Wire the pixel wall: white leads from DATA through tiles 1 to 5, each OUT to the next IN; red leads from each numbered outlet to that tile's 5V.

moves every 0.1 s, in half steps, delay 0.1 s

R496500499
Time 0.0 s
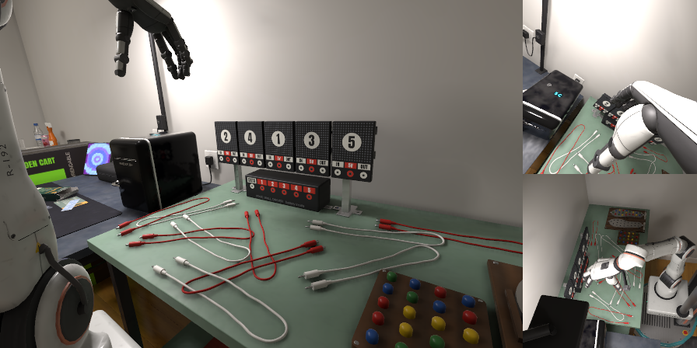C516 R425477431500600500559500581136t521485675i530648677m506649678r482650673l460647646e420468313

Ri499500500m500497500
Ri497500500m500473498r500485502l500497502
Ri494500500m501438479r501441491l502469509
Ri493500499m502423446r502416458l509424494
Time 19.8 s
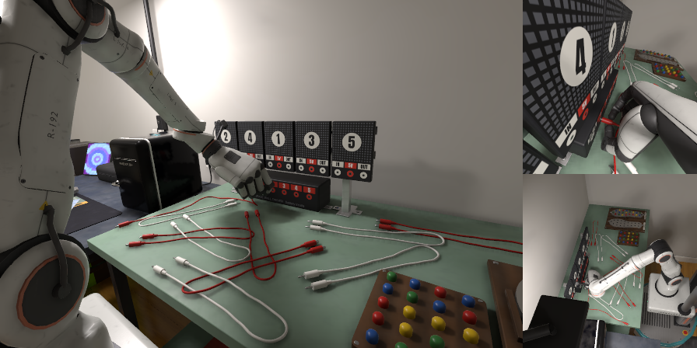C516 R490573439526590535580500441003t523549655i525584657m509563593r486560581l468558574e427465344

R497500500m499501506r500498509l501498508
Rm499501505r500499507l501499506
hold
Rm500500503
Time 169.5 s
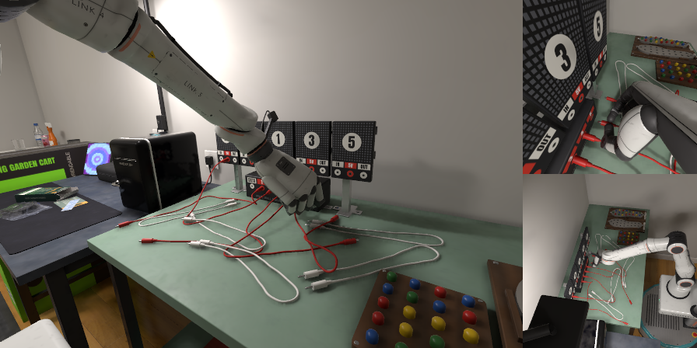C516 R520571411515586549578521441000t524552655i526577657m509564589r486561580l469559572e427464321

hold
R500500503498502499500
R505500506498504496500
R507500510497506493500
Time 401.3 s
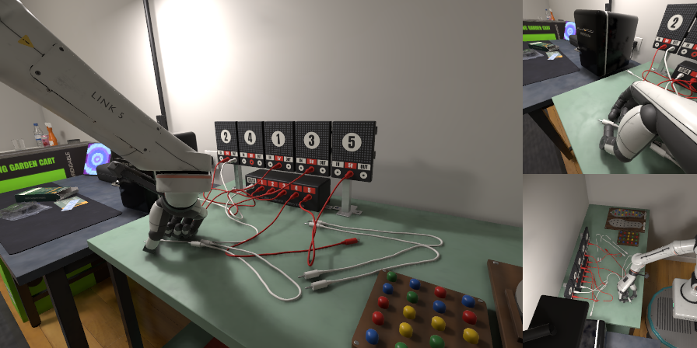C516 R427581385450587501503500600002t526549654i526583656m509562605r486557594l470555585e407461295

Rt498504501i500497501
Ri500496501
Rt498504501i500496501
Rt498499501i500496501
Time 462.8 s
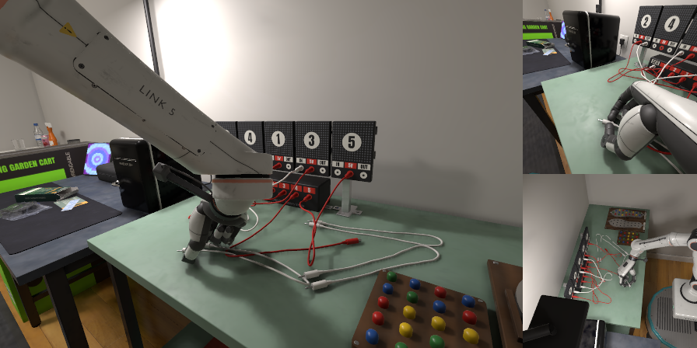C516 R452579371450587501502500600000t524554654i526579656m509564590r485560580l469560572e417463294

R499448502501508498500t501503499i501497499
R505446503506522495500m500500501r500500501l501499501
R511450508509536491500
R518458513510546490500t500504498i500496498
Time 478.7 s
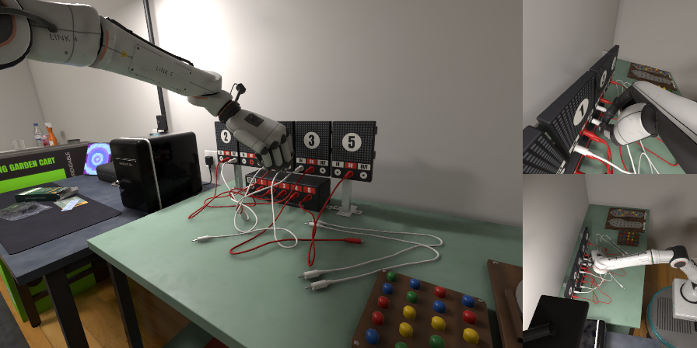C516 R507547422525591534581500442000t533554676i530580677m509562604r486558593l470556583e414476326

Rt497500501i500500501
Rt490506501i501498501
Rt483513500i500497500
Rt489511499
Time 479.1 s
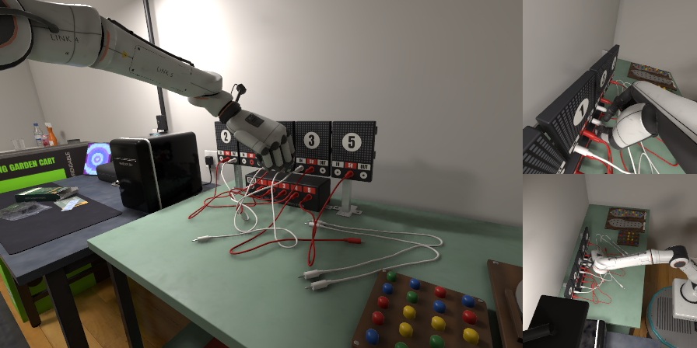C516 R507547422525591534581500442004t533548677i530584678m509562604r486558593l470556583e414476326

Rt500502500
Rt506496500
Rt509493500
Rt504496500
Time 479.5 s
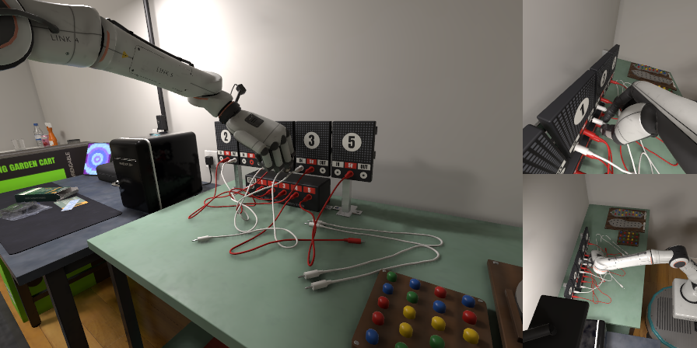C516 R507547423525591534581500442000t527555677i530582678m509562604r486558593l470556583e414476326

Rt501498500
hold
hold
R496502499t499500500
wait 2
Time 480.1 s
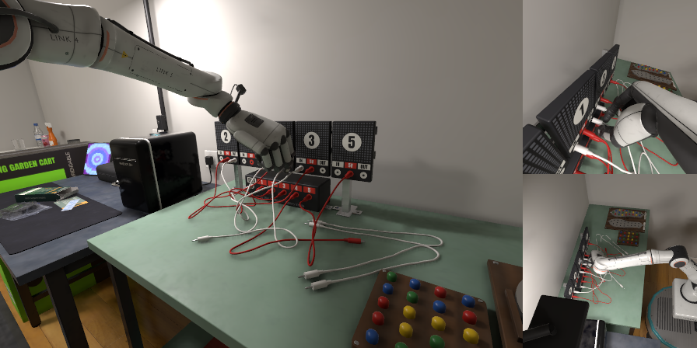C516 R507548422525591534581500442000t530551677i530582678m509562604r486558593l470556583e414476326

hold
Rt501509499i500488497
hold
Rt500508499i499488496
Rt500509497i499485493
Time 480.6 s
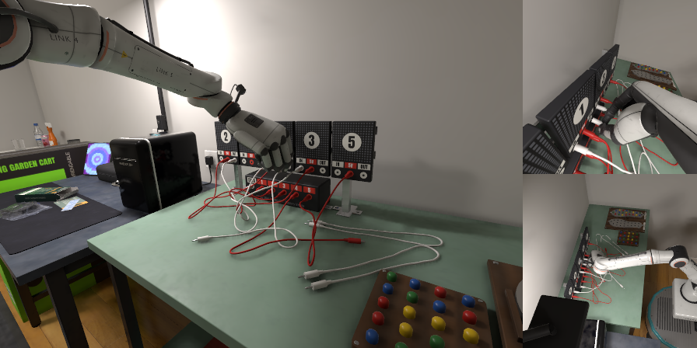C516 R507548422525591534581500442000t530555677i530576677m509562604r486558593l470556583e414476326

Rt500514495i499482492
Rt500518493i499482491
Rt500522491
Rt499525489i497482491
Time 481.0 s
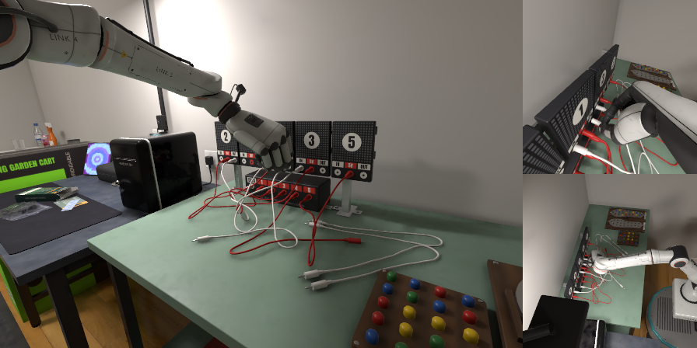C516 R507547422525591534581500441000t530557676i531573675m509562604r486558593l470556583e414476325

R496502502500500500500t501525489
Rt501513495i497488494
R497506500t502504499i500494497
Rt502502500i501495498
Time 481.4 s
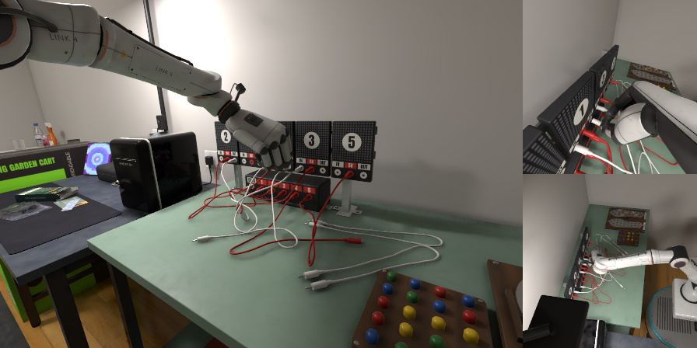C516 R507547422525591534581500441000t529561675i528574675m509562604r486558593l470556583e414476326

Rt500491502i501508502
Rt500486503i501513504
Rt500480504i501518505
Rt500489502i500506502
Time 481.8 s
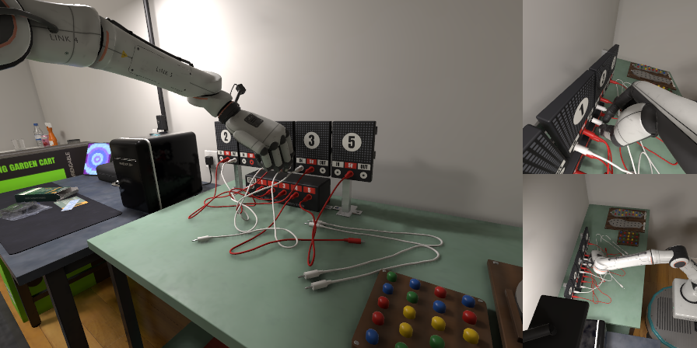C516 R507548422525591534581500441001t529550677i530583678m509562604r486558593l470556583e414476326

Rt500499500i500498499
Rt500505499i500494499
Rt500509498i500496499
hold
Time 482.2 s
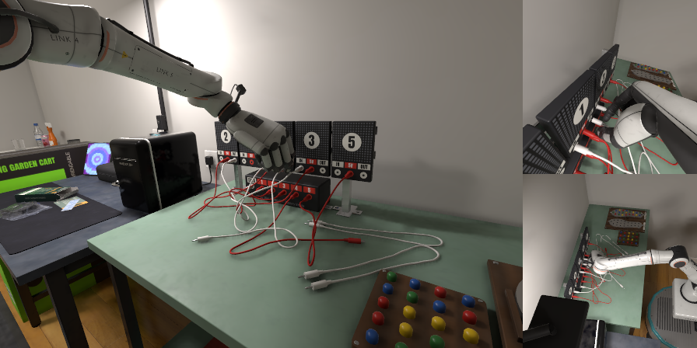C516 R507548422525591534581500441005t529547678i530585678m509562604r486558593l470556583e414476326

Rt500502500
Rt500498501
Rt500497501
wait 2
R497504500
R497506500
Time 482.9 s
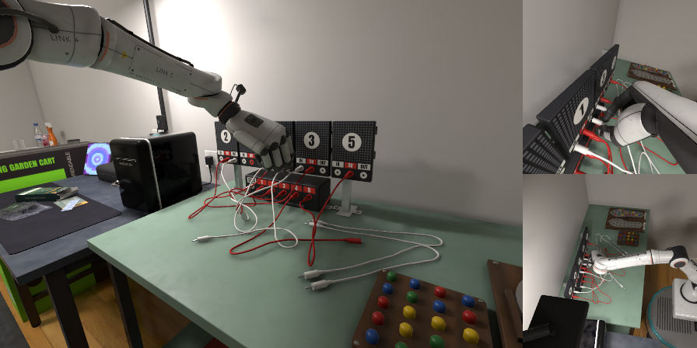C516 R507548422525591534581500441000t529551677i530583678m509562604r486558593l470556583e414476326

R498508499
R498506499
hold
hold
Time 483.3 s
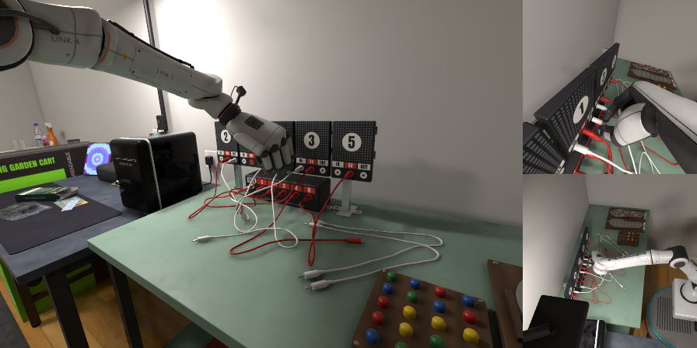C516 R507549422525591534581500441000t529551677i530583678m509562604r486558593l470556583e414476326

hold
Rt501509498i500488496
hold
Ri499489497
Rt500512497i498485495
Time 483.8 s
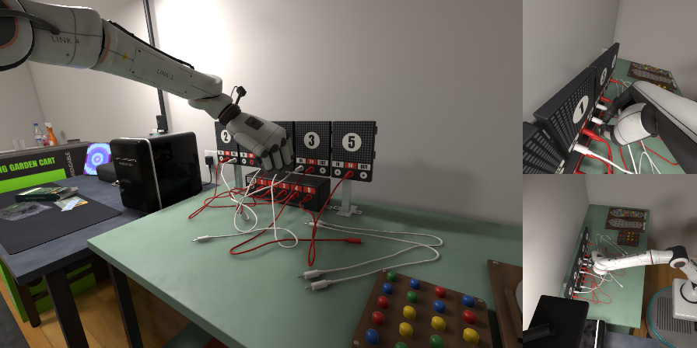C516 R507549422525591534581500441000t530554677i531578677m509562604r486558593l470556583e414476326

Rt501517495i498484494
Rt501523493i498482492
Rt502527490
Rt502531487
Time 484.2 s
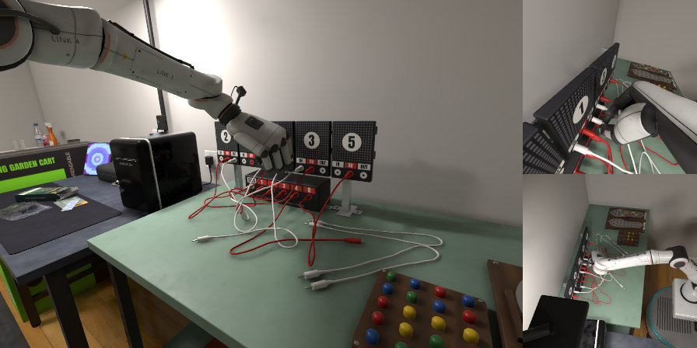C516 R507549422525591534581500441000t529555677i530577677m509562604r486558593l470556583e414476326

Rt504533484i500481492
hold
hold
hold
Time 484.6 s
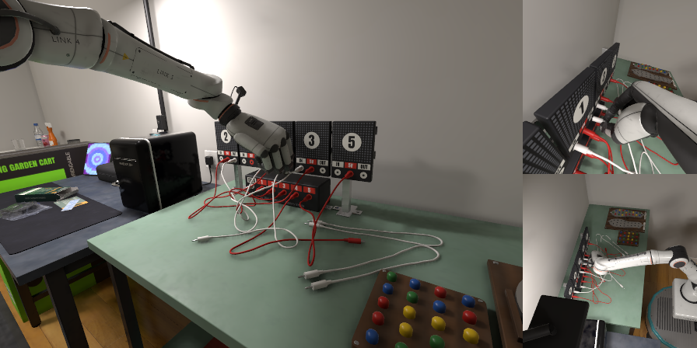C516 R507549422525591534581500441000t530561675i529581678m509562604r486558593l470556583e414476326

Rt500496502
Rt500493503
R497498500t500491503i499479491
R495496504t501500501i500489495
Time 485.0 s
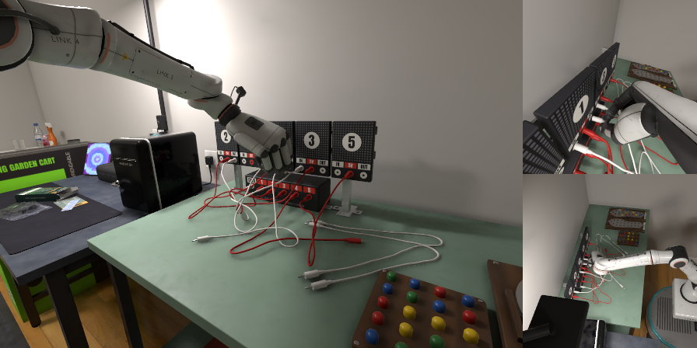C516 R507549422525591534581500441000t530555677i529572676m509562604r486558593l470556583e414476326

R491492506t501507498
R490488507t502513496i499490495
R492488511
R497488515t500506497
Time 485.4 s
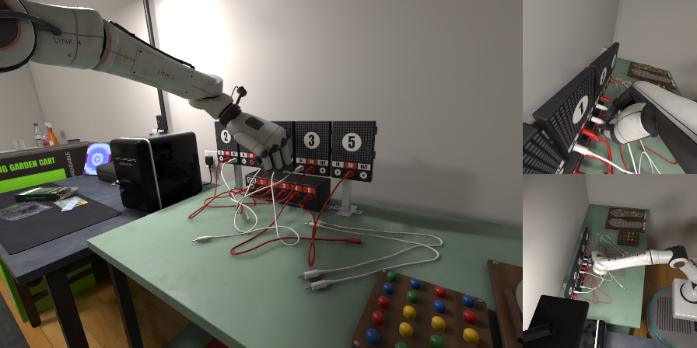C516 R507549422524591533581500441000t530556677i530572675m509562604r486558593l470556583e414477326

R500486517t501508496
R503488520t503511495i500488494
R504486522t505513495
R504486522t507515495
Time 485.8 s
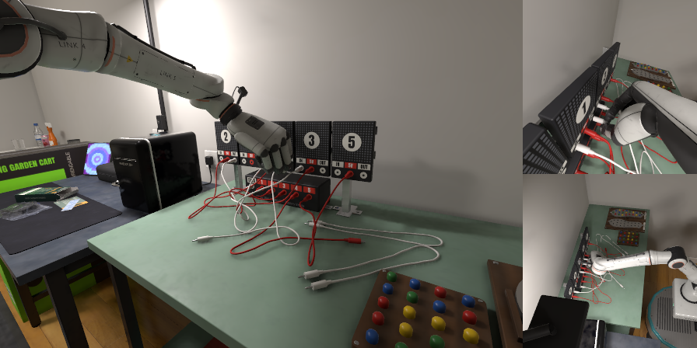C516 R507549423524591533580500440000t527558675i529572675m509562604r486558593l470556583e415478328

Rt506517495
hold
hold
hold
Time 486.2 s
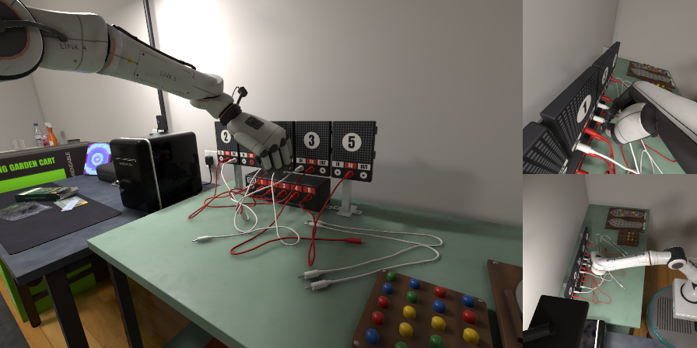C516 R507549423524591533580500440000t528560676i529574675m509562604r486558593l470556583e415479328

R510486524
R510486527
hold
R511484525
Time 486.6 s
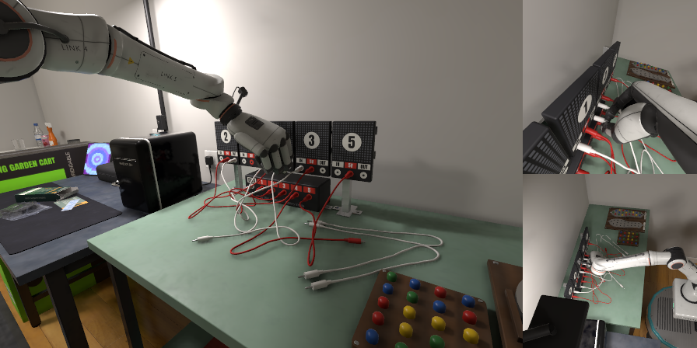C516 R507550424524591533580501440000t527561675i529575676m509562604r486558593l470556583e415479329

hold
Rt510497500
Rt516495500
R501482513
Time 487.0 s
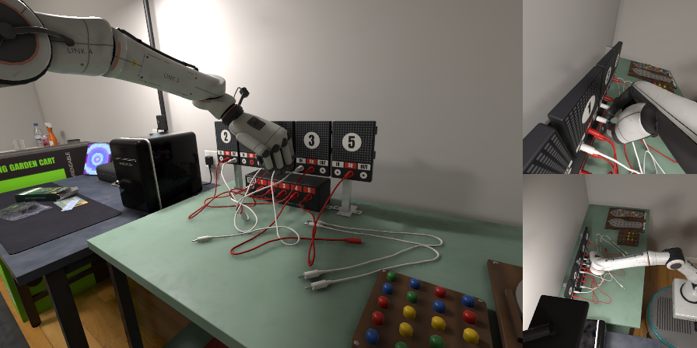C516 R508550425524591533580501440000t523561675i530577676m509562604r486558593l470556583e416480330

R492482504t513503498
R489482502t508508497
R487482501t502513496i499486494
Rt496517495i499487494
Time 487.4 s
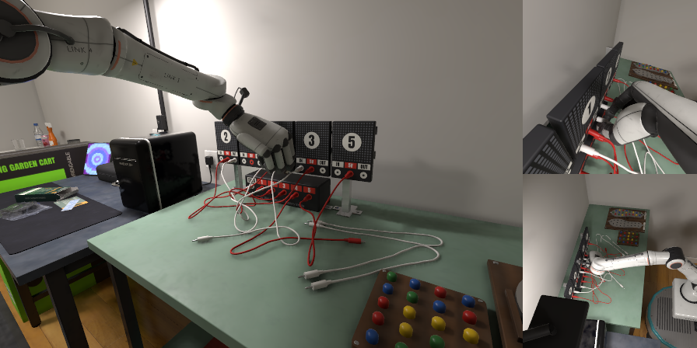C516 R508550425524591533581500441000t537555676i530576676m509562604r486558593l470556583e416479329

Rt494520494
R493482500t494522493i499486494
Rt495521493i499486494
Rt500505498i500504500
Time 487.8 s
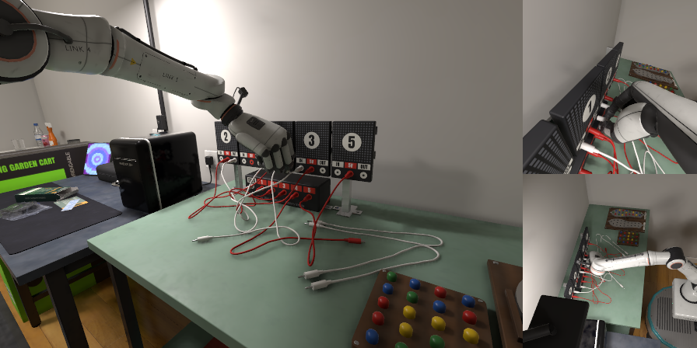C516 R507550425524591533581500441000t533560676i532580678m509562604r486558593l470556583e415479329

Rt501495499i499508500
Rt504485500i498509500
Rt506479500i498506499
R497502500t504483501i500499499
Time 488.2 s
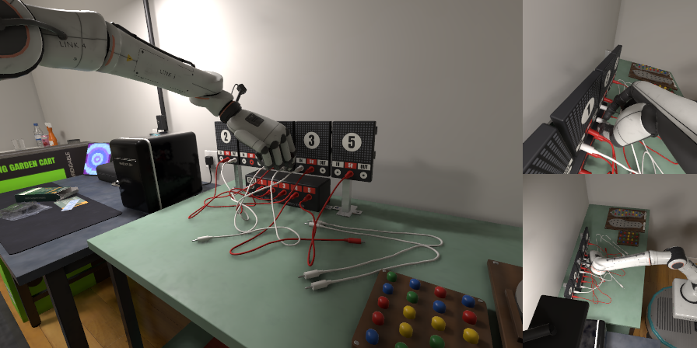C516 R507547425525591534581500441000t533555675i531588678m509562604r486558593l470556583e415478328

Rt500485503i501494499
Rt496493505i501493500
Rt493499504
Rt491499503
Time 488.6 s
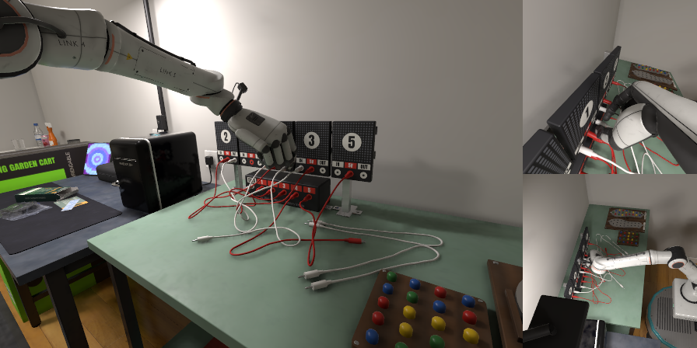C516 R508546425525590535581500441004t536548677i531584677m509562604r486558593l470556583e415478327

Rt490498501
Rt491496501
Rt496495501
Rt501494501i501499500
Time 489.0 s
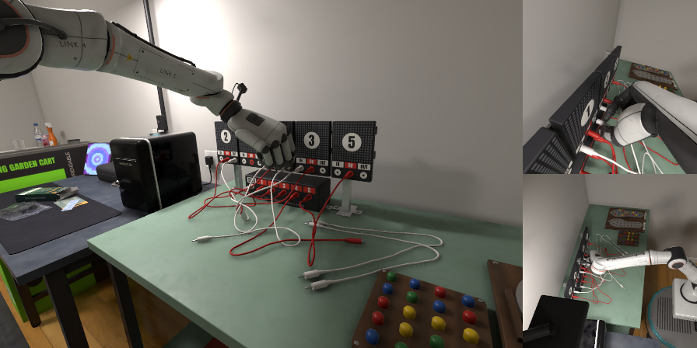C516 R508547425525591534581500441000t528552677i531584677m509562604r486558593l470556583e415478328

Rt505494502
R491498499t509493502i501498501
R489490495t509493502
R487484488t508494501i499499500
R485482480t503496500
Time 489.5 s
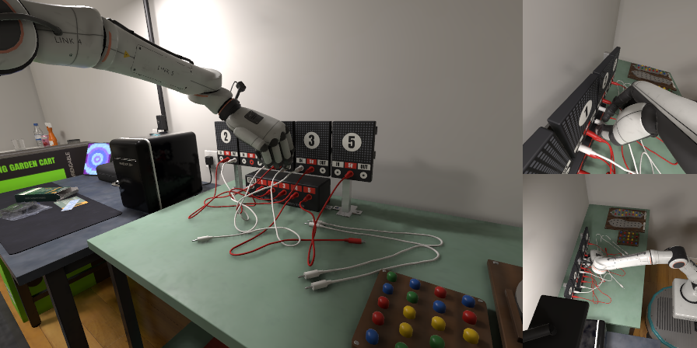C516 R507546424525591534581500441002t535549678i532582678m509562604r486558593l470556583e414477327

R487484476t496499500i499501499
R489494477t488501500i499501500
R493500485t487501500
Rt490501500
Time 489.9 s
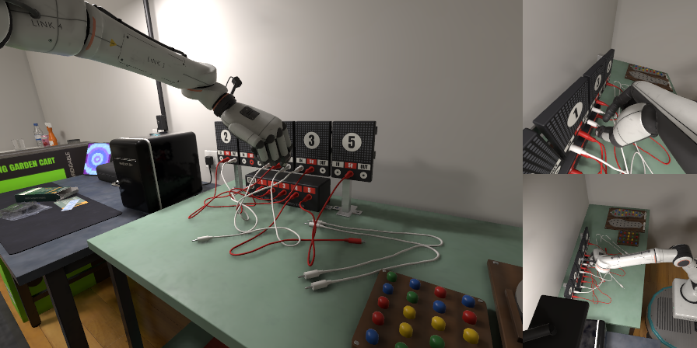C516 R504543419525591534581500441005t530546679i530583677m509562604r486558593l470556583e412473322

hold
hold
R500504503
R504506505
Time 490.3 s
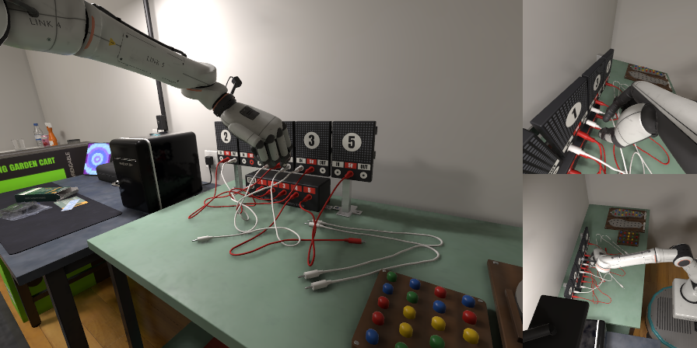C516 R504543419525591534581500441005t523547679i530583678m509562604r486558593l470556583e412473322

R507512507
R507514507500502500500
R505516506
R502514504
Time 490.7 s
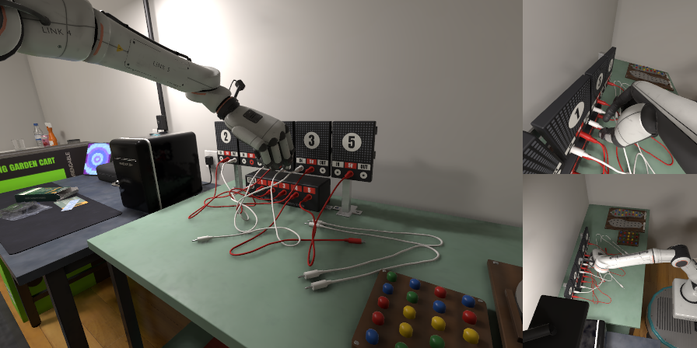C516 R506545420525591534581500441005t523547679i530583678m509562604r486558593l470556583e413475324

R499514502
R499516502
R499514502
R497508500
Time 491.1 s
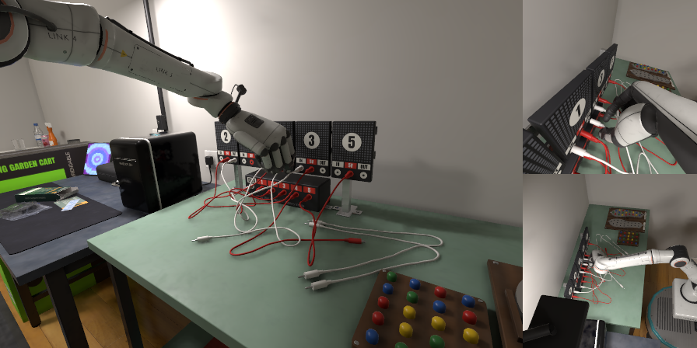C516 R507548421525591534581500441005t523547679i530583678m509562604r486558593l470556583e414476325

hold
hold
R498502499
hold
hold
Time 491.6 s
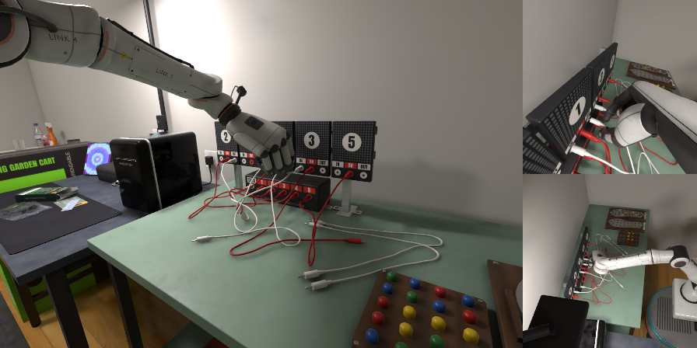C516 R507549421525591534581500441005t523547679i530583678m509562604r486558593l470556583e414476325

R496500502
R498502503
hold
hold
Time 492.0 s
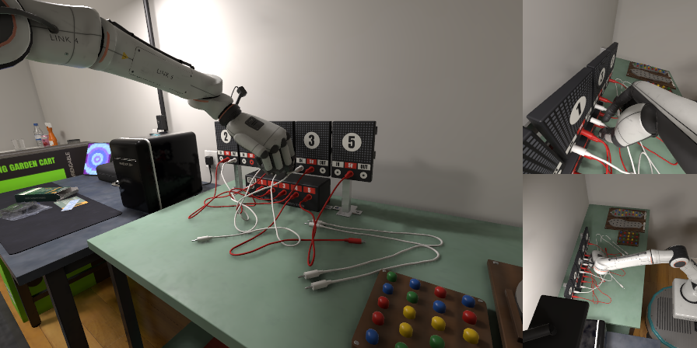C516 R507549421525591534581500441005t523547679i530583678m509562604r486558593l470556583e414476325

hold
Rt499500500i500496500
Rt504504499
Rt505505499
Rt505505499
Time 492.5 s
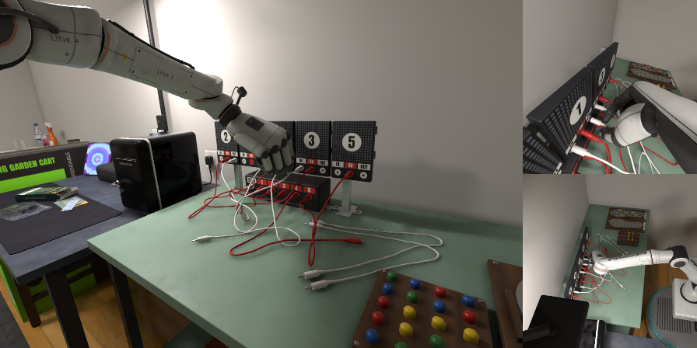C516 R507549421525591534581500441003t524547679i530580678m509562604r486558593l470556583e414476325

Rt503503499
hold
hold
hold
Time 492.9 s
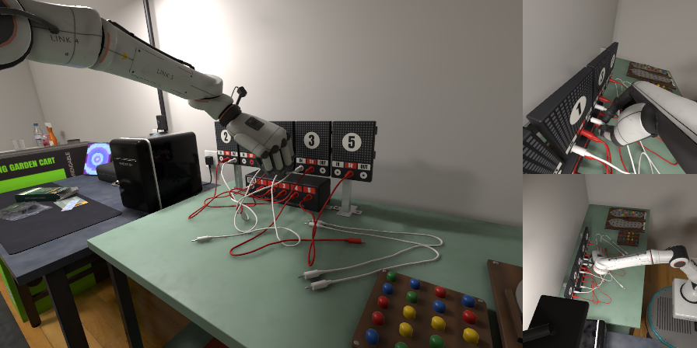C516 R507549421525591534581500441000t529552677i530579678m509562604r486558593l470556583e414476325

hold
R497500500
R498498503
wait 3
Rt501508498i499491496
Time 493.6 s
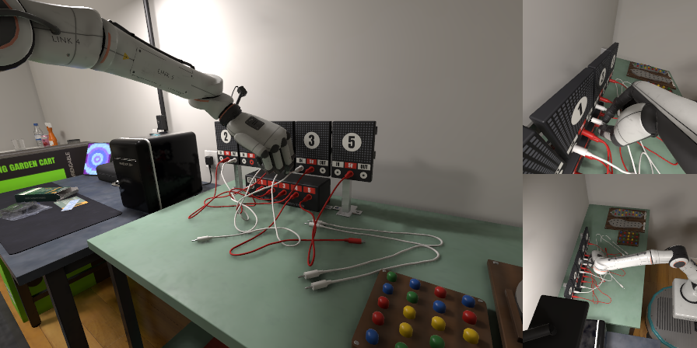C516 R507549422525591534581500441000t529552677i530579678m509562604r486558593l470556583e414476326

hold
Rt501510498i499489496
Rt502516496i499484494
Rt502521494i499483493
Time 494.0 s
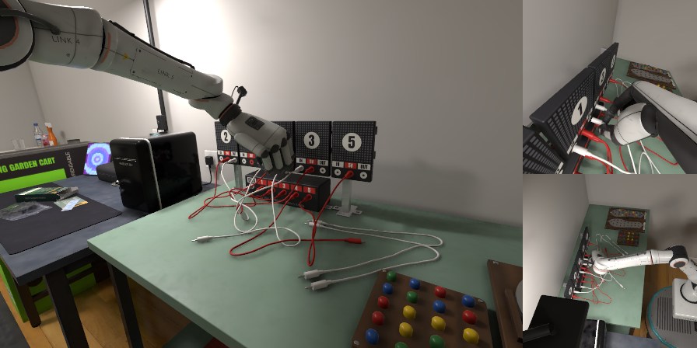C516 R507549422525591534581500441000t529554677i530577677m509562604r486558593l470556583e414476326

Rt502526491i498482492
Rt502529488i498482492
Rt503532485
hold
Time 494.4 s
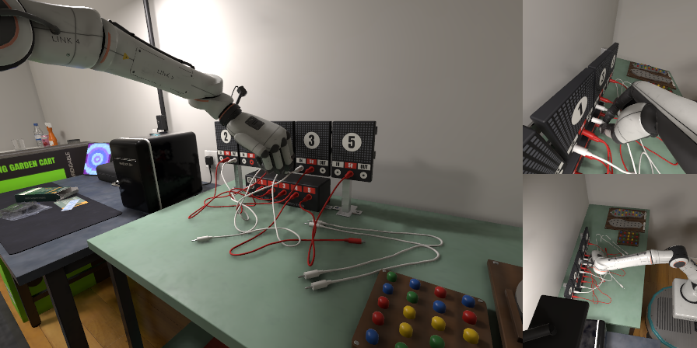C516 R507549422525591534581500441000t528557677i529578677m509562604r486558593l470556583e414476326

hold
hold
hold
hold
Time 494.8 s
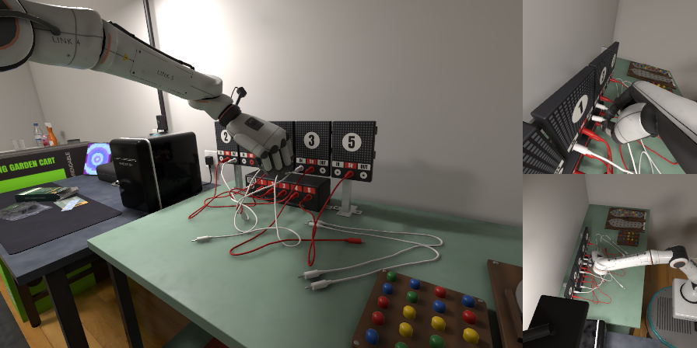C516 R507550422524591534581500441000t529563674i529579677m509562604r486558593l470556583e414476326

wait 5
Rt499495502i501494499
Rt505482503i501494500
Rt509475504i501491499
Rt512475502i500493499
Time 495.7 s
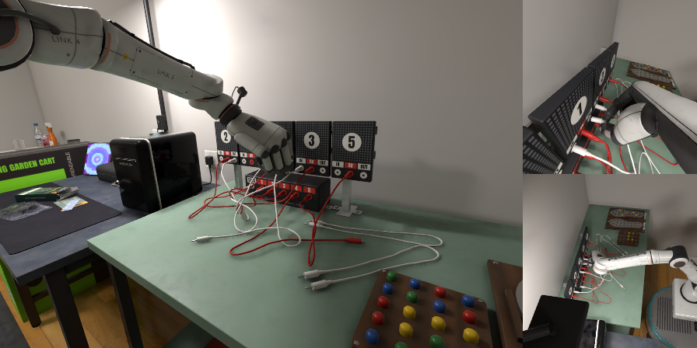C516 R507549422525591534581500441000t529557676i530576678m509562604r486558593l470556583e414476326

Rt503495500i499497499
Rt497510498i499503500
Rt492521497i498509501
Rt492519497i498509501
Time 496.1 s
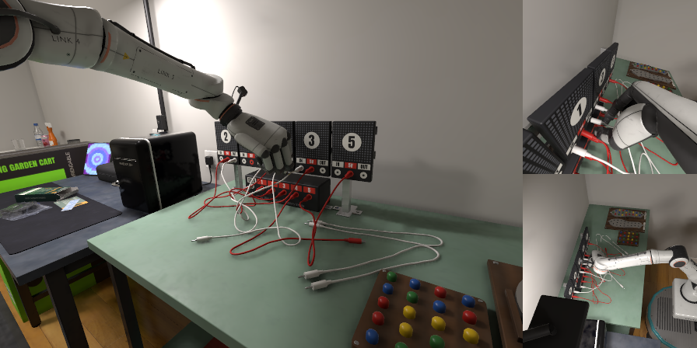C516 R507549422525591534580500441000t535547677i530573677m509562604r486558593l470556583e414476326

Rt496512498i498510501
Rt500508498i500503501
Rt504506498i501497500
Rt507505498i502494499
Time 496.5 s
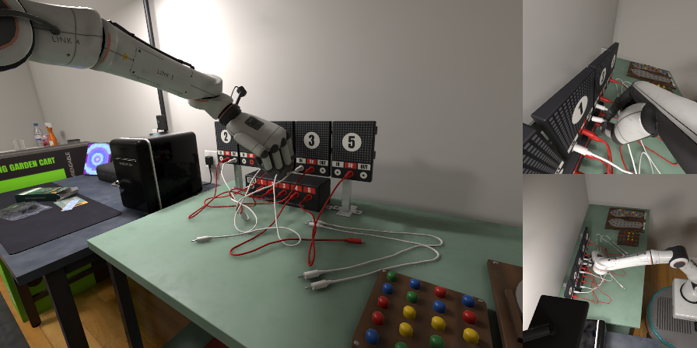C516 R507549422525591534581500441000t529560675i528584679m509562604r486558593l470556583e414476326

Rt510505498
Rt511504498i501497499
R499498502t512505498i501495500
R497496505t511505498i500496500
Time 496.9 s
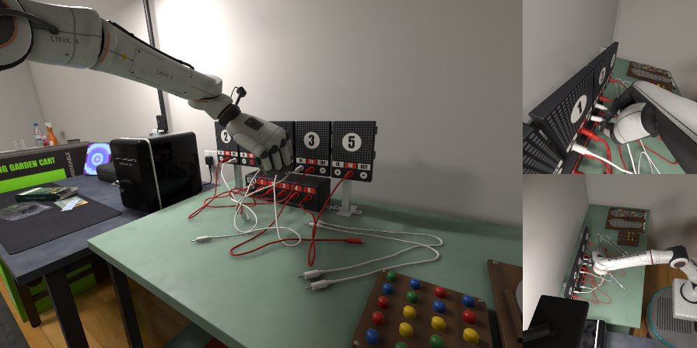C516 R507549421524591534581500441000t534560675i530579678m509562604r486558593l470556583e414476326

R497494508
R497494508i499496498
Rt507505498i498497498
Rt506505498i499498498
